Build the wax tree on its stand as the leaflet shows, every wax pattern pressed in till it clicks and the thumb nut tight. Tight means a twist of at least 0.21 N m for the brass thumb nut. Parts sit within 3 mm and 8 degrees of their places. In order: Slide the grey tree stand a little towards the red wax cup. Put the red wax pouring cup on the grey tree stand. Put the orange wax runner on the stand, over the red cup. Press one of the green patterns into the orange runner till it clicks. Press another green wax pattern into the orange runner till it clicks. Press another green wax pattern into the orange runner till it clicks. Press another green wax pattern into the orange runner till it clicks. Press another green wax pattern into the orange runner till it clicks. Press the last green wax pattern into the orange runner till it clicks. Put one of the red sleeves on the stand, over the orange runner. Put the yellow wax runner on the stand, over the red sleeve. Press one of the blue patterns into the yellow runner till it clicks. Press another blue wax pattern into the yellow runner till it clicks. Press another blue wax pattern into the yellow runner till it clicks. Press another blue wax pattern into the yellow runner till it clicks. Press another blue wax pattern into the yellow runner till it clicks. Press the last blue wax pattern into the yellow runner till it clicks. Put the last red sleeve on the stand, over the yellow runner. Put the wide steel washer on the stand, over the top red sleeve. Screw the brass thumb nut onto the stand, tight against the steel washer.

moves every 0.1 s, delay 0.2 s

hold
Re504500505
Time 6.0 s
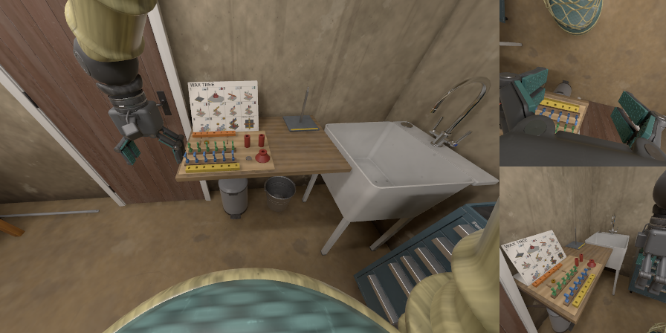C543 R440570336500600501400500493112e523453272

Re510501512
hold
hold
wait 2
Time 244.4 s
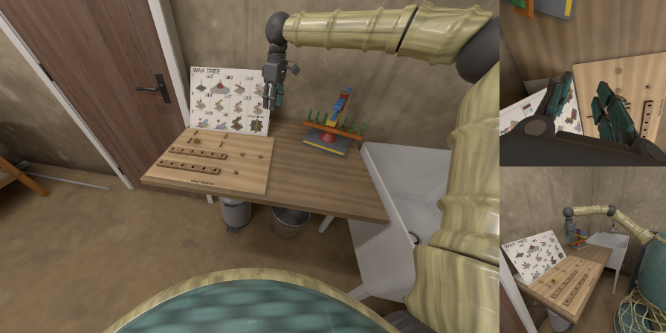C543 R520568419500600500444500417045e610510340

R450519497501495501500e467505517
R450518498500495501500e466506517
R450519498500495501500e464507517
R450520497500494500500e463508515
R450520497500494500500e462510514
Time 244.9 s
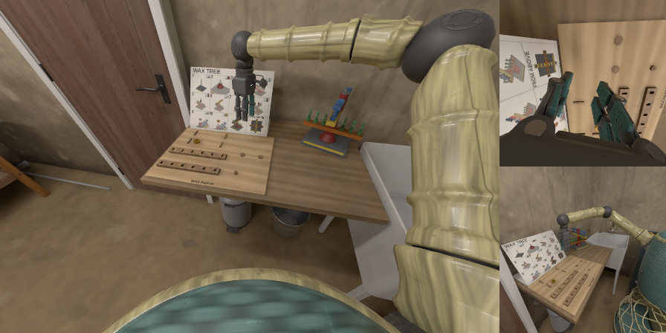C543 R492579417500600500452500412045e591513349

R450520497501494501500e461510513
R451520497501493501500e461511512
R451519497500493501500e460513511
R451520498500492500500e459514510
R451521498501491500500e458515509
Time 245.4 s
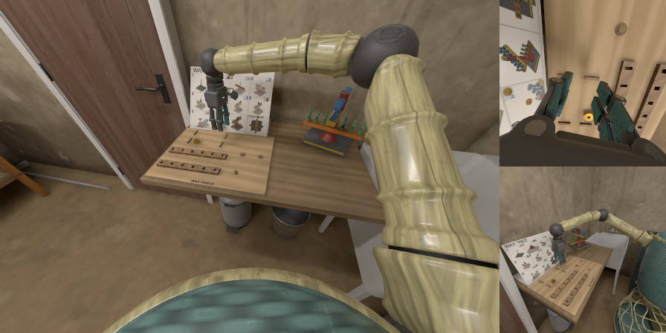C543 R465590415499600499464499407045e568518356

R454519498501491501500e461515507
R461517498501492501500e466515505
R471512499501493500500e474512503
R480508499501495500500
R490504499
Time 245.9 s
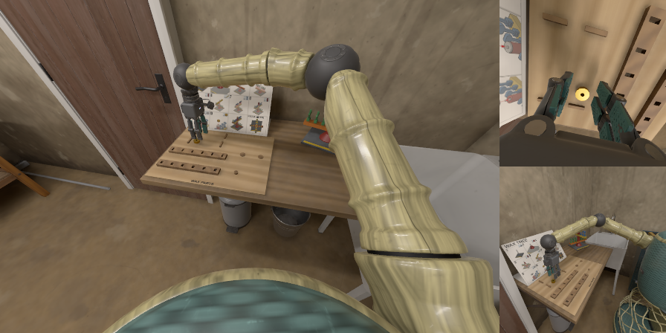C543 R442600414500600500479500402045e548527359

R497502499500499501500
R500500500
hold
hold
hold
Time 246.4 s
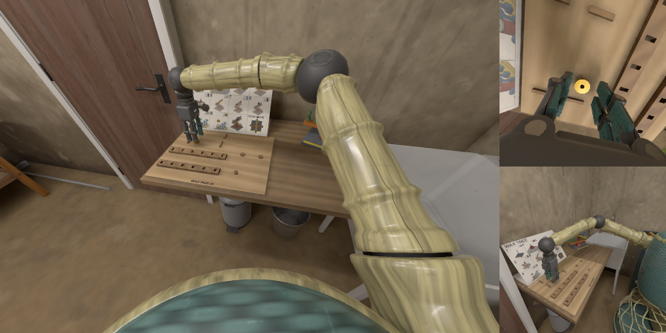C543 R439601414499600500481500402045e546528360

hold
R501500501
hold
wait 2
R500506499
R500511499
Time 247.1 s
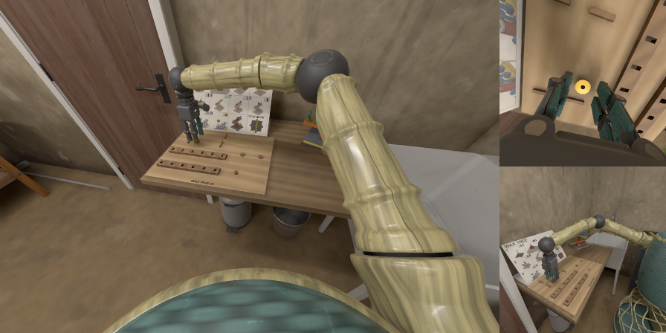C543 R439601414499600500481500402045e546528360

R499512500
R499511500
R500508500
R501505500
hold
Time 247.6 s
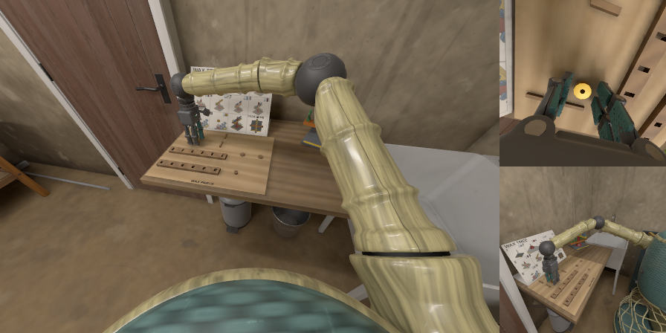C543 R439607414499600500481500402045e545530360

hold
R499500500500500500460
R499500500500500500460
R500500500500500500460
R500499500500500500471
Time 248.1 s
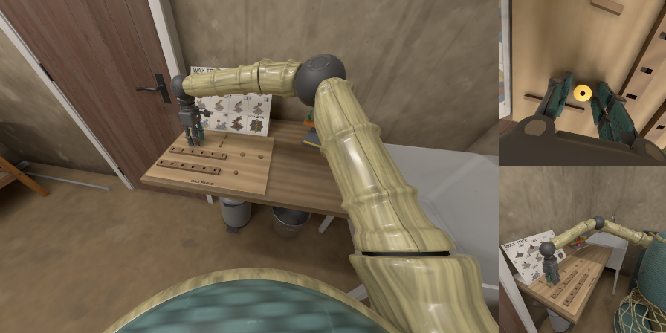C543 R439608414499600500481500402028e545530360

hold
hold
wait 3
R501491500501499500500
R504481500501496500500e505494499
R514475500500490500500
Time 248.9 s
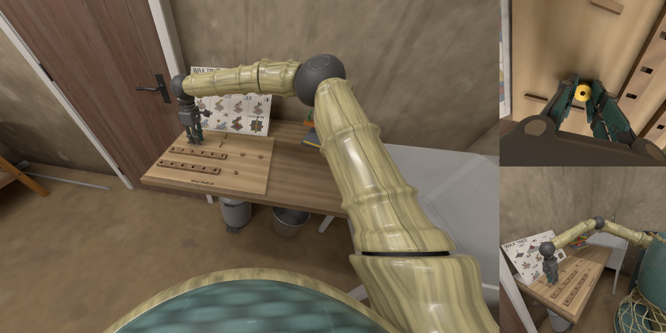C543 R439607414499600500481500402024e545529360

R525475500499484500500
R535476501499482500500
R541478502500482500500e539493498
R546480502500481499500e543496497
R550481502499481499500e545496495
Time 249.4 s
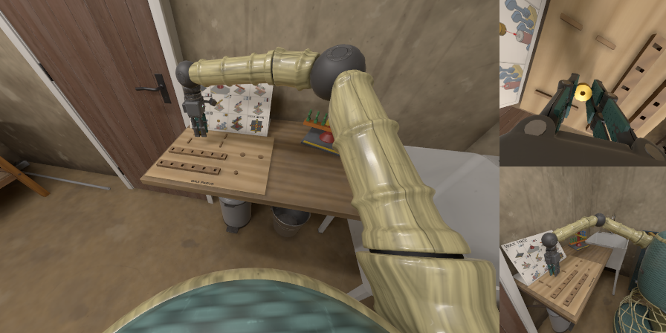C543 R452594415499600501506501400024e561524359

R551480502499483500500e545495493
R550479503500484500500e543495491
R550479503500485499500e542497490
R550480502499485499500e541498489
R551481502499486499500e540498488
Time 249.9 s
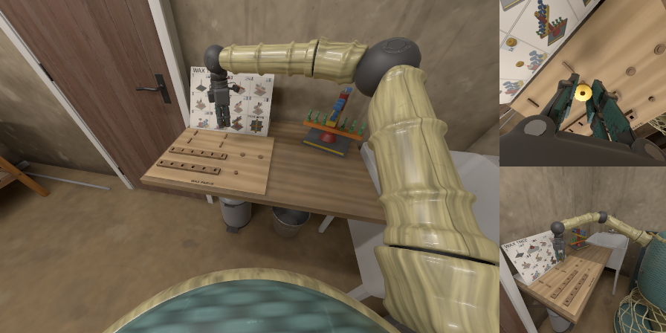C543 R479583416499600501539501408024e585522355

R551480502500486500500e539498486
R550480503500486500500e538499485
R550480503500487499500e535500485
R551481503499487499500e534501485
R551481502499487499500e532501484
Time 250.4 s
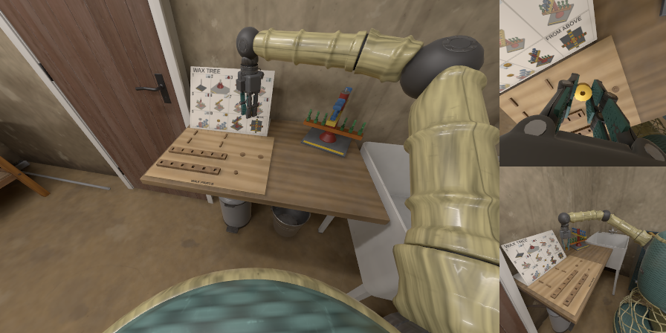C543 R507572418499600501562502422024e607521347

R551481502500487499500e531501484
R550481502500486499500e530502483
R550481502500486500500e528502483
R551481503500487500500e527503483
R551481503500486499500e525503484
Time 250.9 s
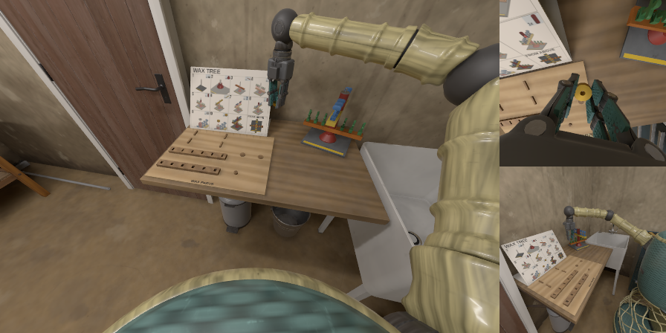C543 R535562419499600501580501440024e625522338

R551482503500485499500e523503484
R551482502500485499500e522504484
R550482502500484500500e519496482
R550482502500483500500e516490480
R549481502500483499500e513487480
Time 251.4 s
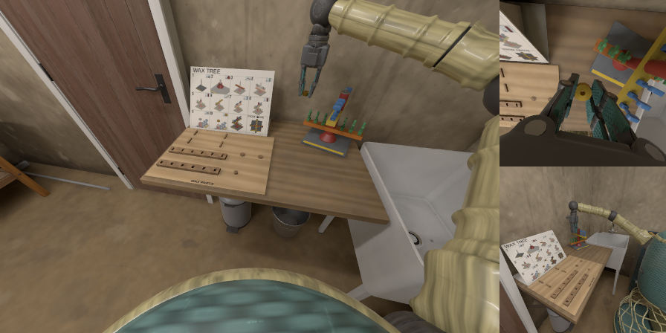C543 R563552421499600501594501465024e638523329

R547483502500482499500e511489482
R544485502500481499500
R538490502500482499500
R531495502500483499500
R520501501500486499500
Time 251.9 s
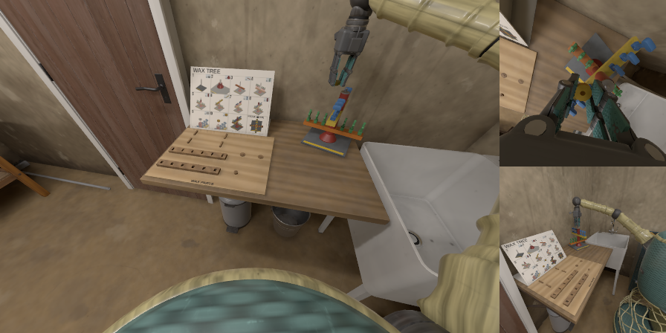C543 R590544423499600500600501499024e645520320

R511506500501489500500
R504509500501494500500
R501508500500498500500
R499504500
hold
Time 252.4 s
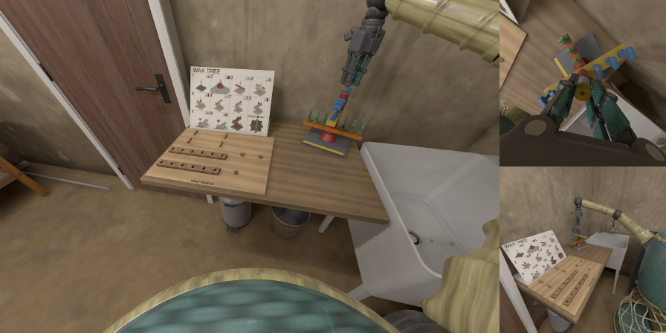C543 R598546423499600501598501519024e648522318

hold
hold
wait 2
R498499499
hold
hold
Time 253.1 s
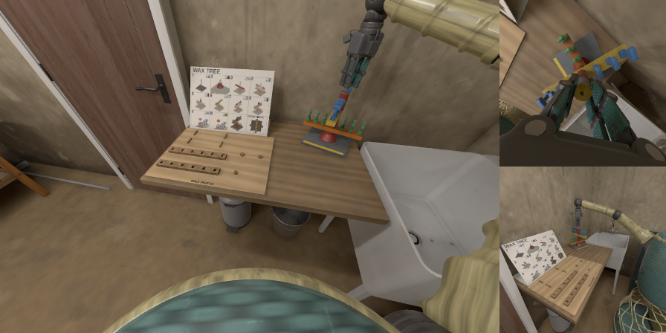C543 R598547423499600501598501519024e648522318

R499499500
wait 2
R499504500e502505501
R499509499
R500509500
R500506500
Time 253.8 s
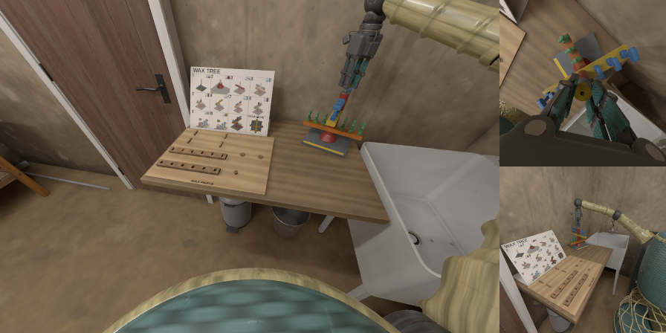C543 R598549423499600501598500519024e649524319

hold
hold
R499501500500521500500
R499501500500543500500e499496498
R499501500500551500500
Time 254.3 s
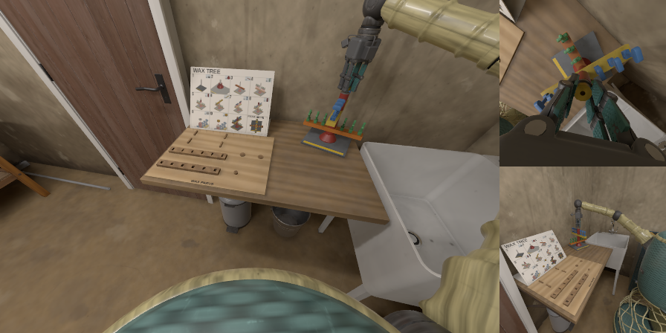C543 R598550423499600500600501507024e649524318

R499501500500552500500e499494498
R499501500500552500500
R499501500499551500500e498493498
R499501500499551500500
R499501500500551500500e498493497
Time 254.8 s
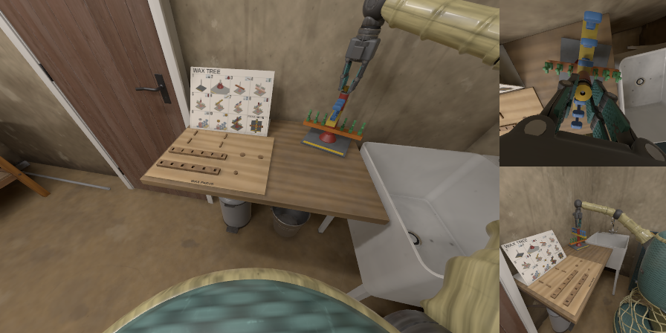C543 R598550423499600501561501421024e648520317

R499501500499552500500
R499501500499552500500e497493498
R499501500499551500500
R499501500499551500500e497492497
R499501499499551500500
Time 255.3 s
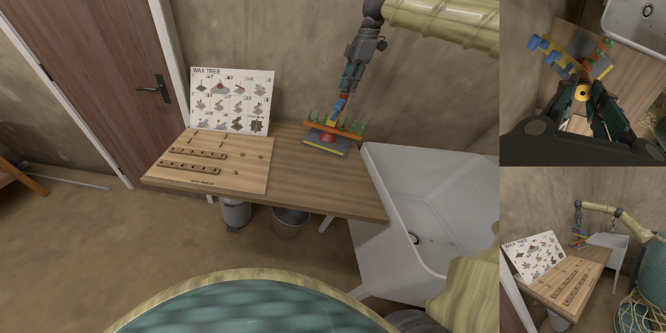C543 R598550423499600501468500405024e646515315

R499501499499552500500e496491497
R499501499499552500500
R499501500499551500500e496491497
R499501500499551500500
R499501499499551501500e495490497
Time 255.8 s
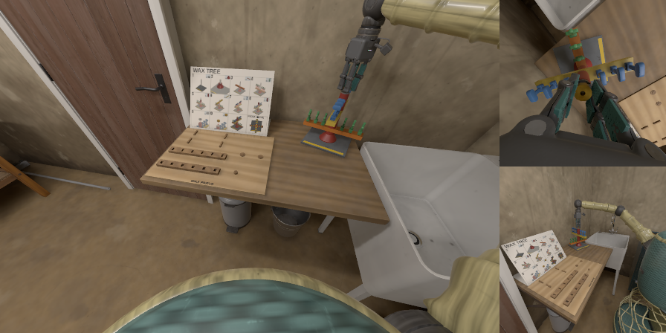C543 R598550423500600501403500474024e644510314

R499501499499551501500
R499501499499551500500e494490497
R499501499499551500500
R499501499500552500500e494489496
R499501499500552500500
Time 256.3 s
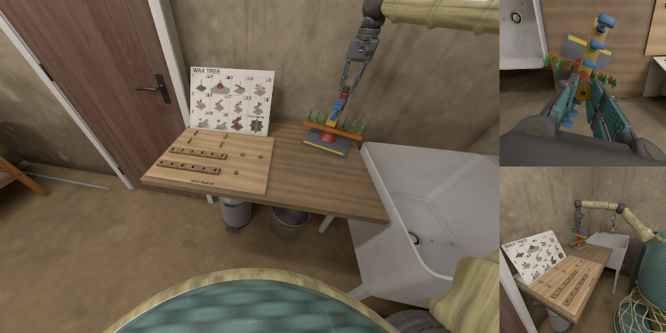C543 R598550423499600501424499566024e641503311

R499501499499552500500e492487496
R499501499499554500500
R499501499500554500500e489485496
R499501499500553500500
R499501499499553500500e487485497
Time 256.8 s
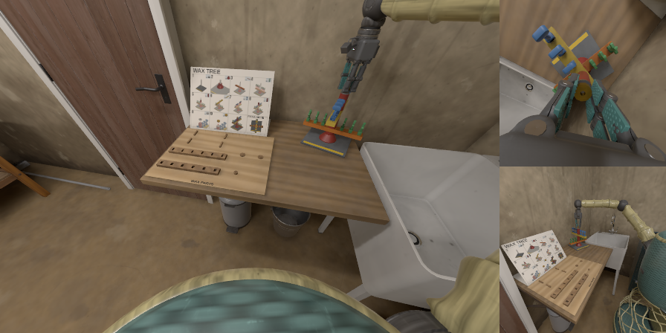C543 R598550423499600501516499599024e636496309

R499500499499551500500
R499500499500533500500
R499500499500512500500
hold
hold
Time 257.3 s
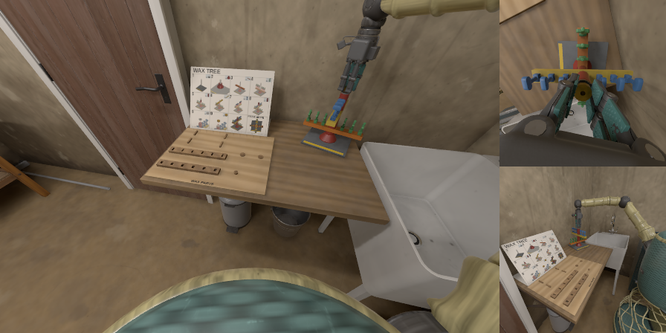C543 R598550423500600501576500565024e630489307

R499500499499500500515
R499500499499500500513
R499500500
R500499500
R500499500500489500500e507507501
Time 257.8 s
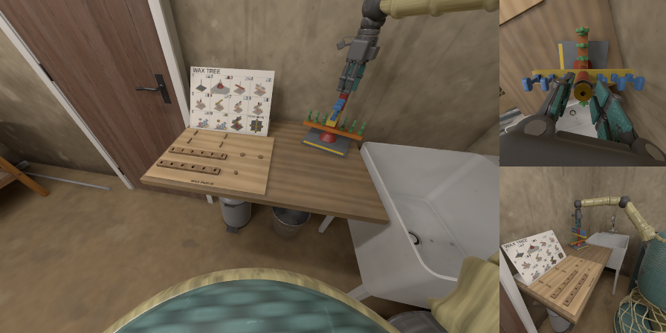C543 R598551423500600500576500565038e630489308

R499500500501468500500
R500500500501452501500e515516503
R500500499500446500500e516519504
R499500500500446500500
R499500500500446500500e511516505
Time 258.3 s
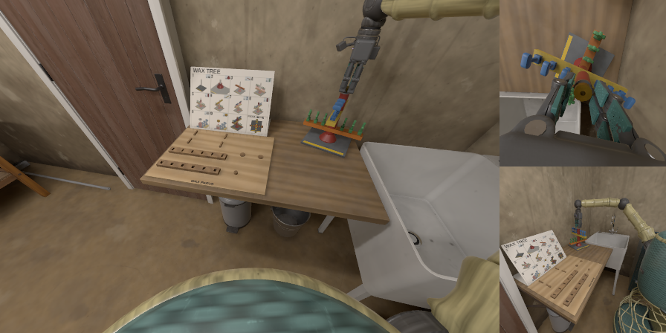C543 R598551423499600501523499597038e636495309

R499499500500447500500
R500500500500448500500e509515505
R499500500500449500500
R499500499500449500500e508514504
R499499499500448500500
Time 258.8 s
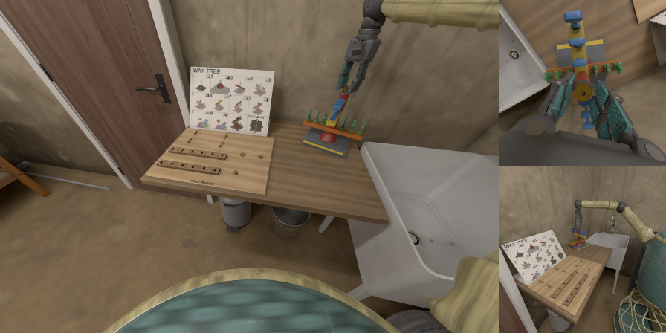C543 R598551423499600501430499572038e641503311

R499500500500449500500e506512504
R499500500500449500500
R499500500500449500500e506512504
R499499500500448500500
R500500500500448500500e504511504
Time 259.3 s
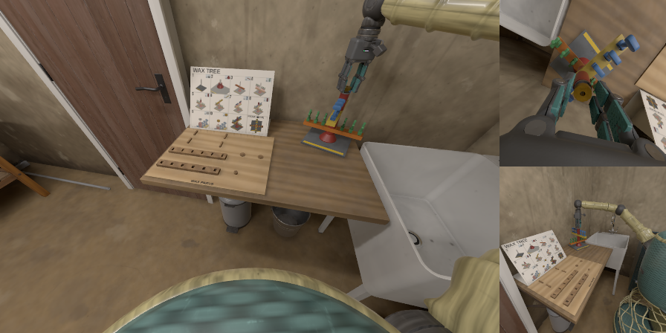C543 R598551423499600500402499481038e644510313

R499500499500449500500
R500500499500449500500e505511503
R499499500501449500500
R499500500500449500500e503510503
R499499500500449500500
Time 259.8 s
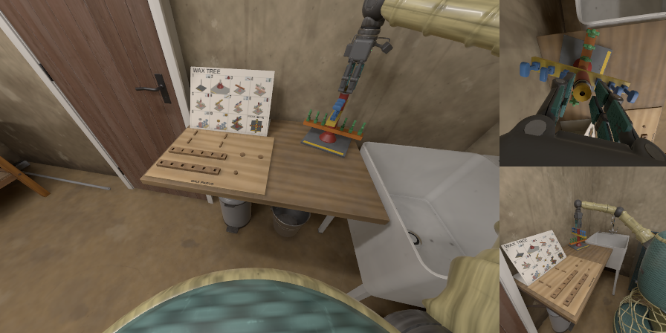C543 R598551423499600501461500408038e646515315

R499500500500448500500
R499499500500448500500e503509503
R499499499500449500500
R500500500500449500500e503509503
R500500500501449500500
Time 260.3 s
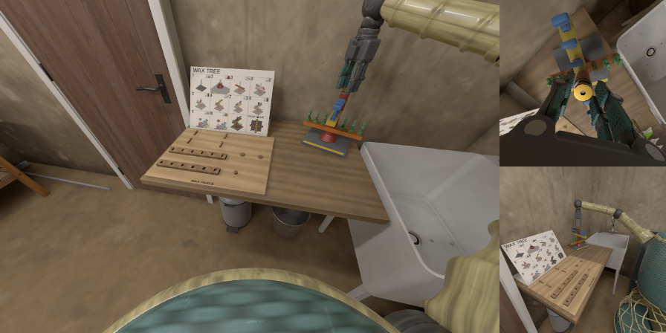C543 R598551423500600500555500417038e648520317

R499500500500449500500e502508502
R498499499500448500500
R499499500500448500500e502508503
R500499499500457500500
R500501500500477500500
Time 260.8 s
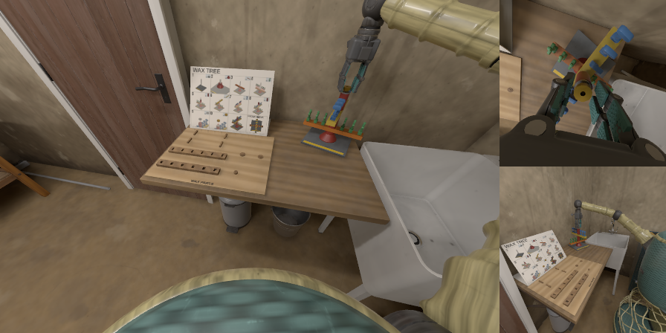C543 R598550423500600501600500500038e649524318

R499500500
hold
hold
R499499500500500500462
hold
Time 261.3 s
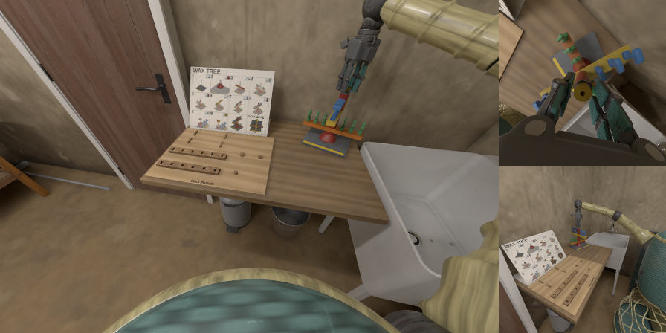C543 R598551423499600501598500520038e649525319

hold
hold
R499499500500508500500
R499499500500529500500
R499499500500545500500e499496498
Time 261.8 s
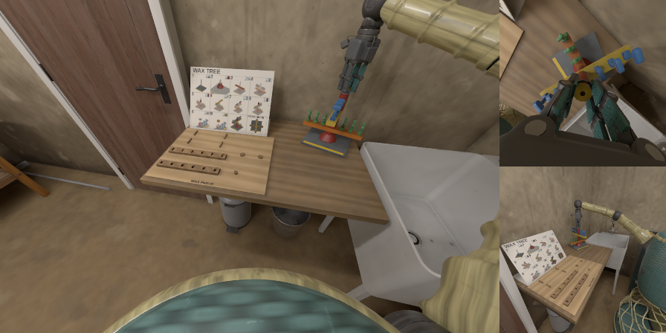C543 R598551423499600501599500516025e649524319

R499499500500551500500
R499499500500551500500
R499499500500551500500e499494498
R499499500500551500500
R499499500500551500500
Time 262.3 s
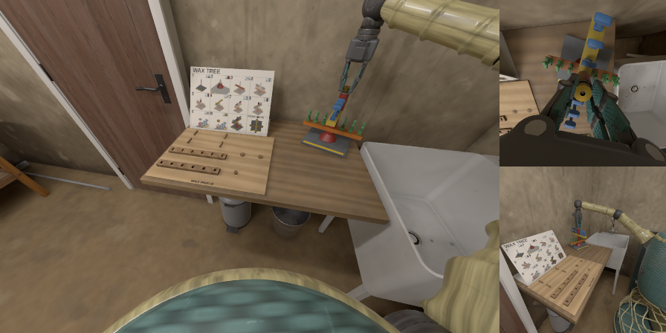C543 R598551423500600501572501430025e648521317

R499499500500551500500e497493497
R499499500499552500500
R499499499499552500500e497493498
R499499499500552500500
R499499499499551500500
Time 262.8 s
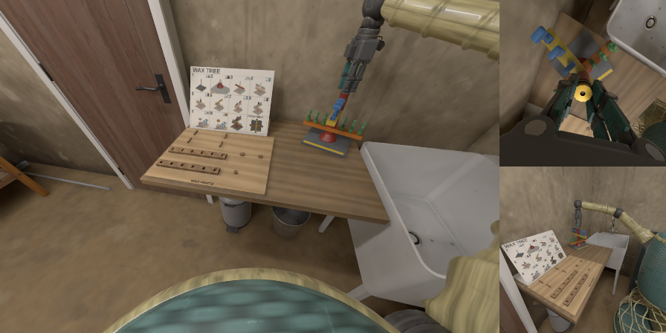C543 R598551423499600501482500402025e647516316

R499499500499551500500e496491498
R499499500499551500500e492483495
R499499500499551500500
R499499499499552500500
R499499499499552500500
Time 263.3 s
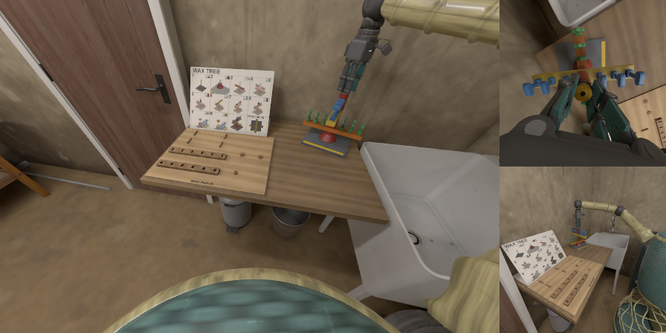C543 R598551423499600501408499460025e644508313

R499499499499552500500e493487496
R499499500500552500500
R499499500500553500500e492487497
R499499499499554500500
R499499499499554500500e490486496
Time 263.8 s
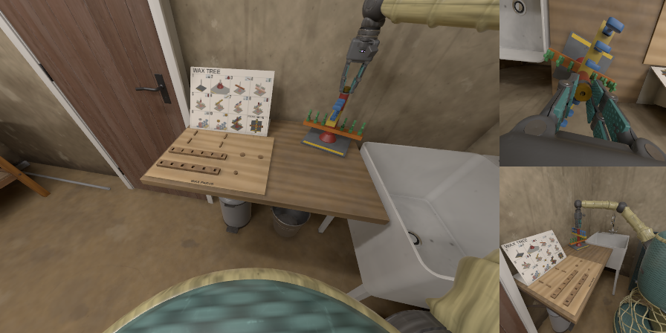C543 R598551423499600501417499556025e639501311

R499499499499554500500
R499499499500554500500e488485496
R499499499499554500500
R499499499499554500500e485484497
R499499499499554499500
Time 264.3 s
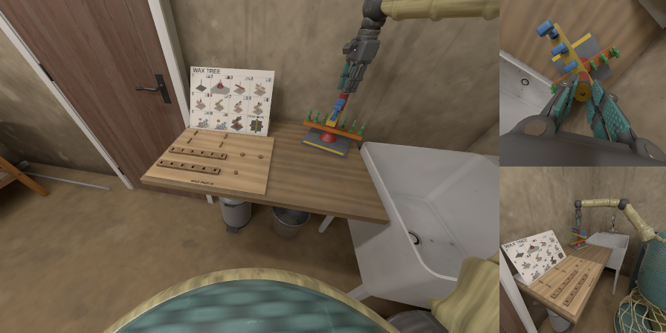C543 R598551423499600501505499600025e633492308

R499499499499554500500e482482497
R499499499499543500500
R500499499499522500500
R500499499499506500500
hold
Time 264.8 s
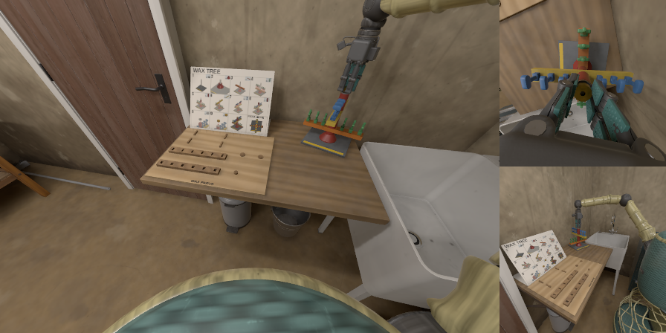C543 R598551423499600501576500565025e625484306

hold
R499498499499500500515
R499498499499500500513
hold
hold
R500501500500489500500e506506502
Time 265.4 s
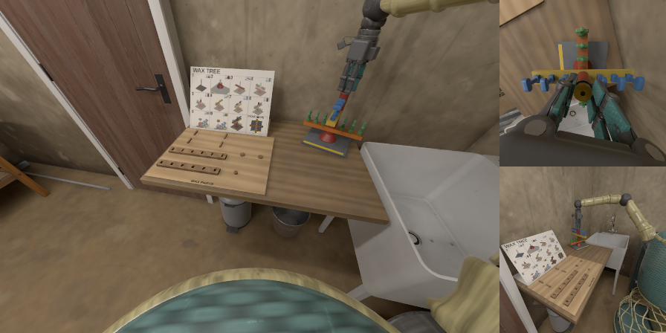C543 R598551423499600501577500564038e625484306

R500500500500468500500e514513503
R500500500500452500500
R500500500500447500500e517518504
R499500500500447500500
R499499500501446500500e516518504
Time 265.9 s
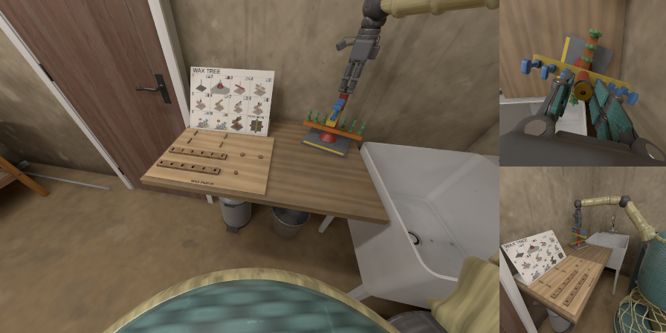C543 R598551423499600500534500594038e631490308

R499500500500446500500
R499500500500447500500e512517505
R499500500500447500500
R500500499500447500500e510515504
R499500499500447500500
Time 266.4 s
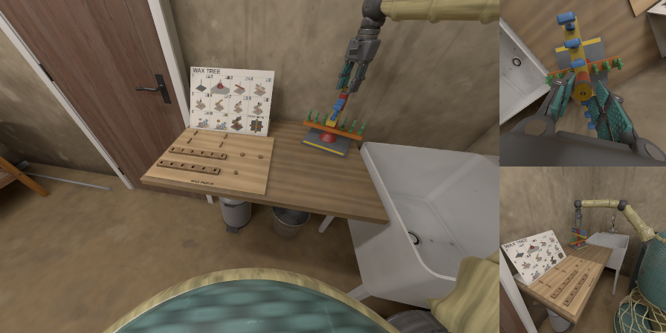C543 R598551423499600501437499578038e638499310

R499500500500448500500e509514505
R499499500500449500500
R500500500500449500500e506513504
R499500500500449500500
R499500500500450500500e506512504
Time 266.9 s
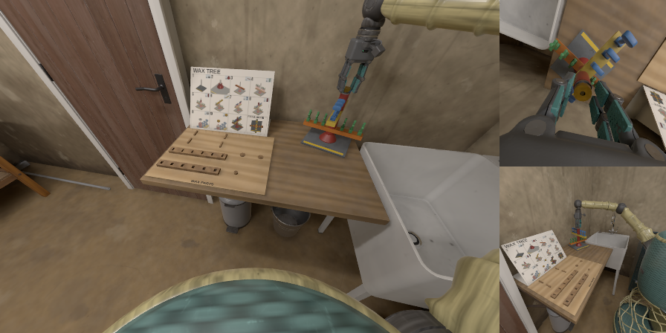C543 R598551423499600501401499489038e643507312

R499499499500449500500
R500500499500449500500e505511504
R499499500500449500500
R499500500500449500500e504511504
R499499500500450500500
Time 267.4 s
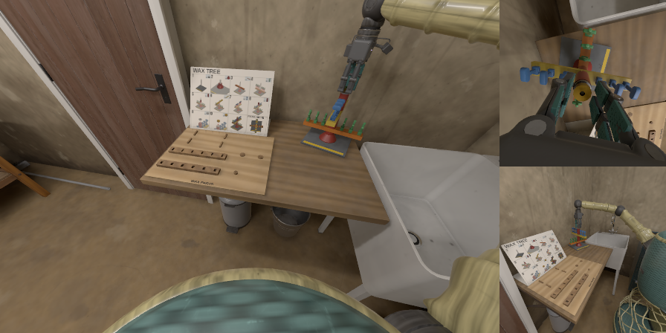C543 R598551423499600500453500412038e645512314

R500500500500449500500
R499499500500449500500e504510503
R499499499500449500500
R499500500500449500500
R499500500500449500500e503510503
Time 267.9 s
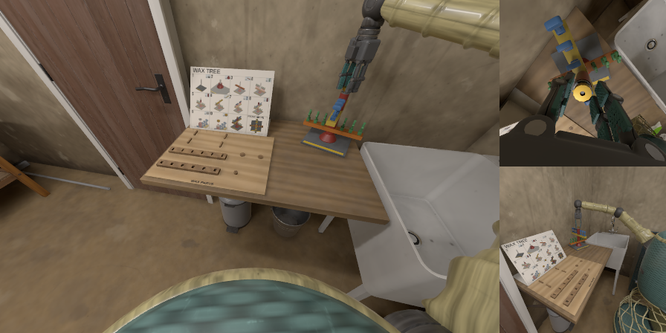C543 R598551423500600500547500412038e647518316

R499500499500450500500
R500500500500449501500
R499499500500449501500e502508502
R499499500500460500500
R499500500500482500500
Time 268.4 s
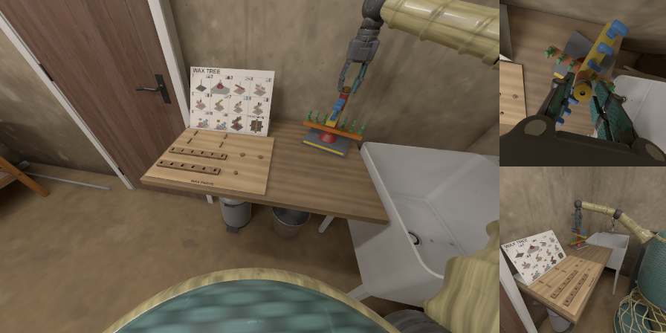C543 R598551423499600500599501489038e648522318

R499499499500496500500
hold
hold
R499500500500500500462
hold
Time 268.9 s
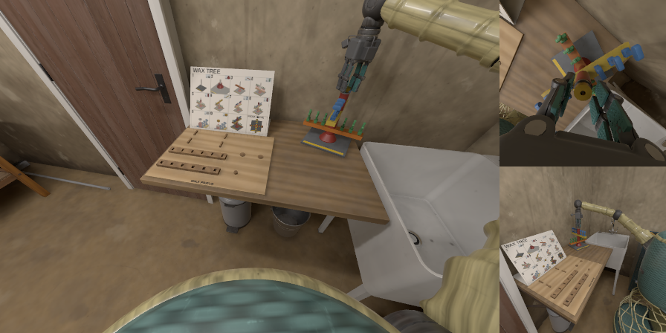C543 R598551423499600500599501515038e648522318

hold
hold
hold
hold
R499499500500512500500
R499499500500533500500e499496499
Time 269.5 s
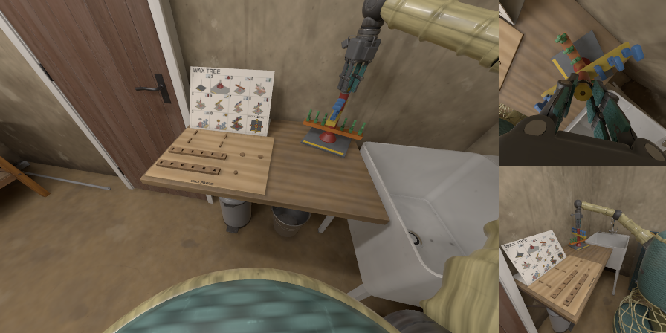C543 R598551423499600500599501516027e648522318

R499499500500546500500
R499499500500550500500e498494498
R499499500500551500500
R499499500500551500500e498493498
R499499500500551500500
